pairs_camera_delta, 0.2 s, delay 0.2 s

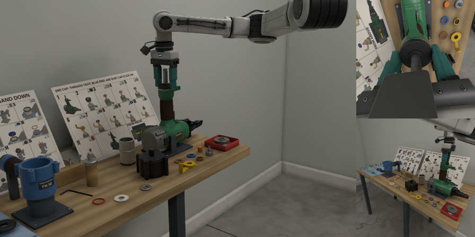R -45 -127 1519, 3 96 28, 80 14 -58, 57. Camera 555, -3 -96 -28

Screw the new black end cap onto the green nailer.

position x=+0 y=+0 z=+0 rotation rx=+0.8 ry=+26.6 rz=+7.7 grip=-9
